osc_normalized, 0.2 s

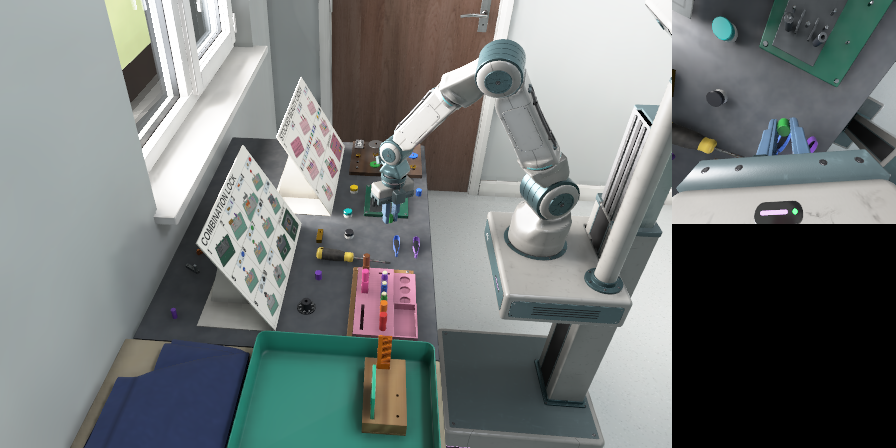R 453 -66 61, 1 0 -100, -86 -50 -1, 17. Base. Camera 492 1189 1005, 7 -79 -61, -100 -9 0

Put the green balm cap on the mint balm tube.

[0.003, 0.147, 0.171, 0.000, 0.000, 0.000, 1.00, 0.000, 0.000, 0.000]
